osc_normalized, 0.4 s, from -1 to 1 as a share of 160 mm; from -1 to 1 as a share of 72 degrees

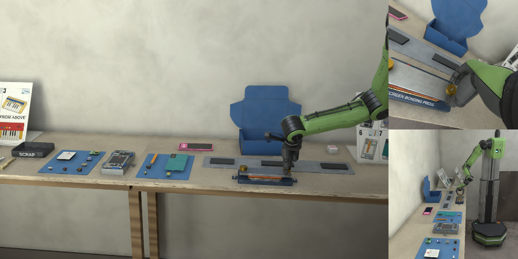R 269 -472 55, 0 -2 -100, -35 -93 2, 40, tips 15 19 124, 24 74 126, 7 75 125, -10 41 66. Base. Camera 679 830 675, -5 -94 -34, -100 5 0

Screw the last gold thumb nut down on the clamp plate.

[-0.001, -0.005, -0.027, 0.026, -0.003, 0.291, 0.38, 0.000, 0.033, -0.003, -0.003, -0.022, -0.001, 0.000, -0.014, -0.003, 0.000, 0.000, 0.000, 0.000, 0.000, 0.000]
